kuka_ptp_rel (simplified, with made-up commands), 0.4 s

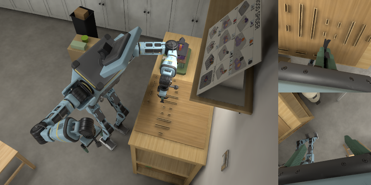R joints 168 77 -113 111 -67 114 -144, 358 -430 384, 1 1 -100, 0 -100 -1, 110. L joints 110 45 -88 116 88 -90 91, 438 185 162, 1 -1 -100, 34 -94 1, 6. Torso joints 441. Base. Camera 872 -675 1634, -34 44 -83, 80 60 -1

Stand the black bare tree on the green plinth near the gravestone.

L: PTP_REL {A1 -0.97, A2 21.41, A3 2.35, A4 13.56, A5 1.16, A6 -0.89, A7 -7.86}
L: GRIP(0.3)
